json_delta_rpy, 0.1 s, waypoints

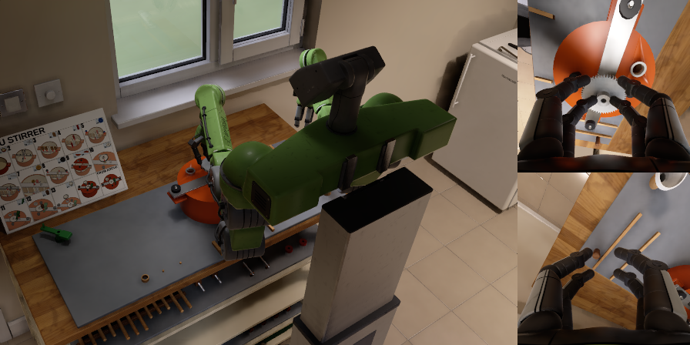R 581 -403 200, 0 0 -100, -63 78 0, 30, tips 19 -23 147, 18 23 147, -18 23 147, -18 -23 147. L 554 14 202, 0 0 -100, 97 26 0, 38, tips 18 27 146, 18 -27 147, -18 -17 149, -18 17 149. Base. Camera -630 735 1367, 60 -47 -65, -57 -82 7

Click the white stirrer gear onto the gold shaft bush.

{"right": {"position": {"x": -0.4, "y": 0.6, "z": 0.7}, "rotation": {"roll": -0.3, "pitch": 0.2, "yaw": 0.4}, "grip": 0.25, "thumb": {"thumb_x": -0.2, "thumb_y": 0.6, "thumb_z": -0.9}, "index": {"index_x": 0.0, "index_y": 0.9, "index_z": -0.2}, "middle": {"middle_x": 0.0, "middle_y": 0.1, "middle_z": -0.1}, "ring": {"ring_x": 0.0, "ring_y": -0.5, "ring_z": -0.3}}, "left": {"position": {"x": 0.0, "y": 0.8, "z": -11.6}, "rotation": {"roll": 0.2, "pitch": 0.1, "yaw": 0.8}, "thumb": {"thumb_x": 0.0, "thumb_y": -0.1, "thumb_z": 0.0}, "index": {"index_x": 0.0, "index_y": 0.2, "index_z": 0.0}, "middle": {"middle_x": 0.0, "middle_y": 13.9, "middle_z": -4.5}, "ring": {"ring_x": 0.0, "ring_y": -13.9, "ring_z": -4.6}}, "base": {"forward": 0.2, "left": -0.2, "turn_left": 0.0}}
